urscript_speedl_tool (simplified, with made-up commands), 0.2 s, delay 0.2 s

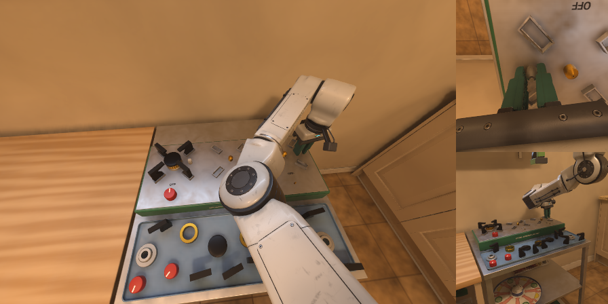R 269 455 339, 1 100 0, -96 1 -27, 17. Base. Head 10 54. Camera 1329, 0 81 59, 100 0 0

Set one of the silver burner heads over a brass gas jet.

speedl(in_tool([0.000, 0.000, 0.000, 0.00, 0.00, 0.00]), a=5)
rq_move(178)
set_base([0.000, 0.000, 0.00])
set_head([0.00, 0.00])
